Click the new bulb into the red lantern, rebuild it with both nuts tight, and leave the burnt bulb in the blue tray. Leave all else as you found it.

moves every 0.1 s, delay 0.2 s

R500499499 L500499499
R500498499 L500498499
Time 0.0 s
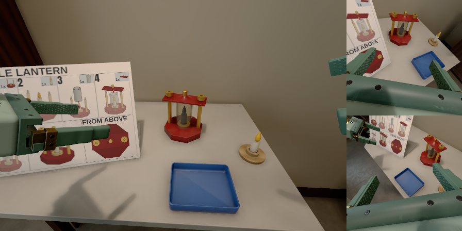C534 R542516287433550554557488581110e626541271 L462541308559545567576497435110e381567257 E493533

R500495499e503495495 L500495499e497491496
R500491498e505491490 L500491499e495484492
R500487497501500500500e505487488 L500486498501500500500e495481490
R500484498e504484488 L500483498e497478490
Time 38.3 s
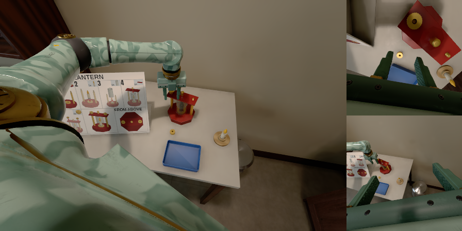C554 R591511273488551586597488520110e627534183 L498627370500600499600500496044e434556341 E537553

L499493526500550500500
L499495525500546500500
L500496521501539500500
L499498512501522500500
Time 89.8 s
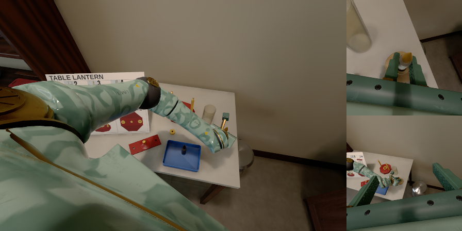C554 R591511273488551586597488520110e627534183 L560658343544571555578499438020e479577329 E537553

L452486510500495500500e460490516
L449490516500495500500e456490513
L449493522501495500500e457488511
L450496528501494500500
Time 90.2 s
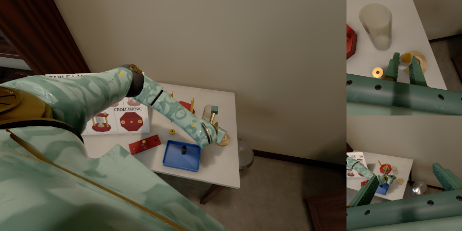C554 R591511273488550586597488520110e627534183 L545650345541571557581499442020e465572336 E537553

L452498532500494501500
L455500535500494501500
L460502538500495500500
L469505543500494500500
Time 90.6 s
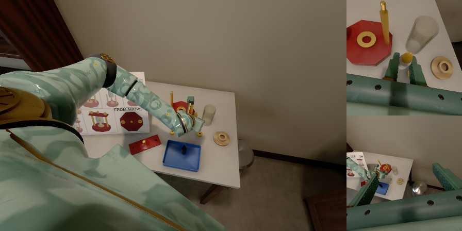C554 R591511273488550586597488520110e627534183 L523648357536571560586500449020e447567340 E537553

L480508545500494500500
L495509536500495500500
L505508525500496500500
L505504513
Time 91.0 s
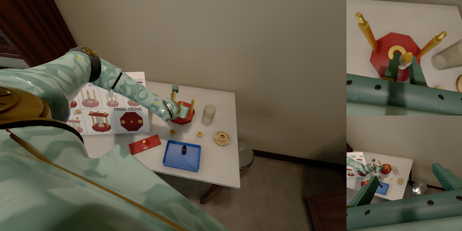C554 R591511273488551586597488520110e627534183 L510650375531571563590499456020e439563340 E537553

L502501503
hold
hold
hold
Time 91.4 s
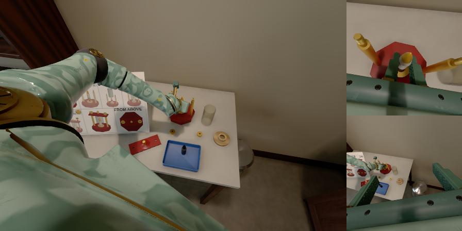C554 R591511273488551585597488520110e627534183 L511653382529571564592499460020e443564340 E537553

hold
hold
L500500499e503498501
hold
hold
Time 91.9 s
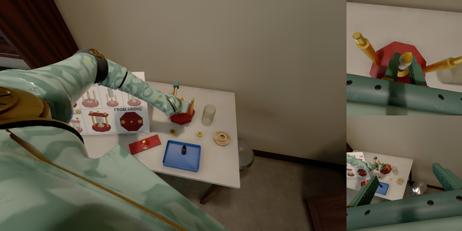C554 R591511273488551585597488520110e627534183 L511653382529571564592499460020e443565340 E537553

hold
hold
L499505500
L499511500
L500511499
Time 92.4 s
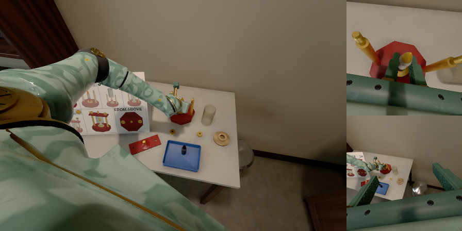C554 R591511273488551585597488520110e627534183 L511653382529571564592499460020e443564340 E537553

L500508499
L500507500
L500508500
L500504500
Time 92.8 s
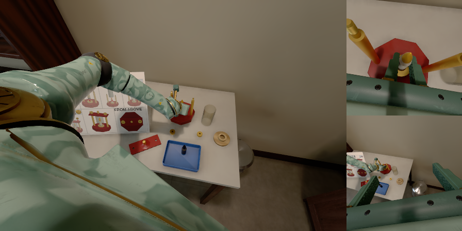C554 R591511273488551585597488520110e627534183 L511657382529571564592500460020e445567340 E537553

hold
hold
L500507499
L500510499
hold
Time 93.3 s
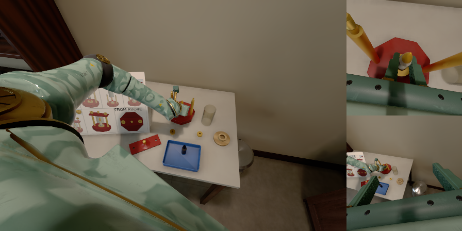C554 R591511273488550586597488520110e627534183 L511658382529571565592500460020e446568340 E537553

hold
hold
L500507499
L500505499
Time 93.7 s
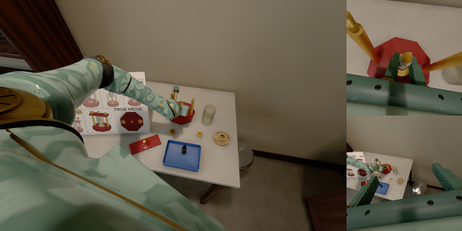C554 R591511273488550586597488520110e627534183 L511659383529570565592500460020e446568340 E537553

L500502499
L501500499
hold
hold
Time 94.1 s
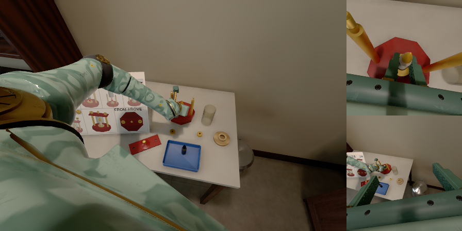C554 R591511273488551585597488520110e627534183 L511658382529571564592499460020e445568339 E537553

hold
hold
L500500499500501500522
hold
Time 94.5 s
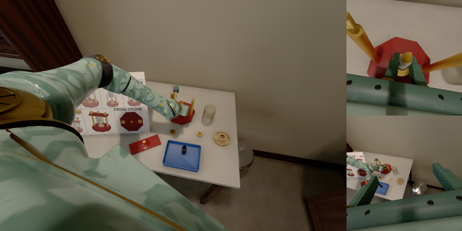C554 R591511273488551585597488520110e627534183 L511658382529571564592500460020e445568339 E537553

hold
L500499500
hold
hold
hold
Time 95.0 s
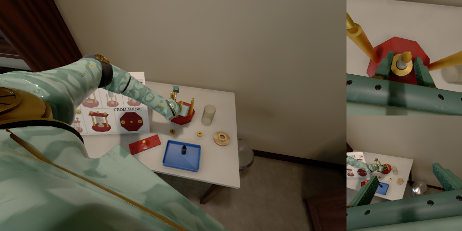C554 R591511273488551585597488520110e627534183 L511658382529571564591500459042e445568339 E537553

hold
hold
L499499501
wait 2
L500500499
hold
L499496496
L495489490
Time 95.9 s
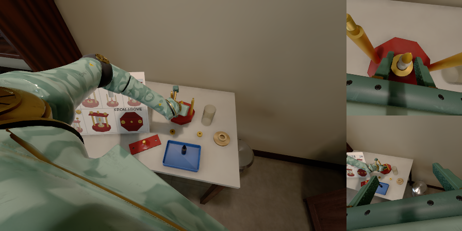C554 R591511273488551585597488520110e627534183 L511658382529571564591500459042e445568339 E537553

L494482484
L494478481
L499473479499500500538
L505467477
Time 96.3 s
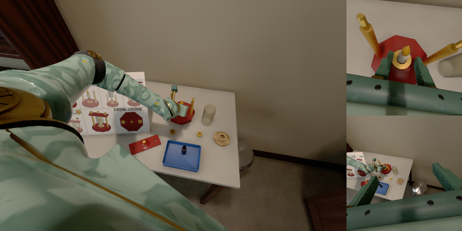C554 R591511273488551585597488520110e627534183 L509653377529571564591499459042e441565340 E537553

L511464475e498485505
L516463475499501501500
L523467476
L531475479
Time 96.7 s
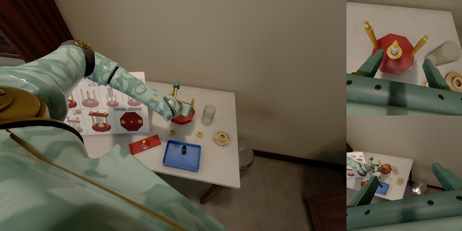C554 R591511273488551585597488520110e627534183 L512638366529572563591499459080e436559341 E537553

L538487486499501501500
L542500496
L542511506499501500500
L539518514499501500500
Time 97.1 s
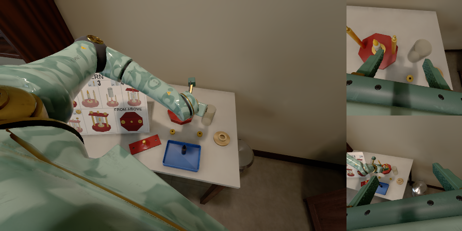C554 R591511273488551585597488520110e627534183 L526629359529573562590500457080e446557343 E537553

L531518517499501500500
L521514514
L512509509
L504504504
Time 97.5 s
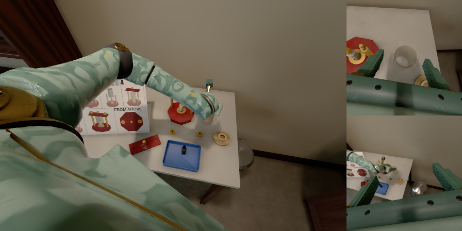C554 R591511273488551585597488520110e627534183 L542637365529574560590500457080e461561341 E537553

hold
hold
hold
L500506501
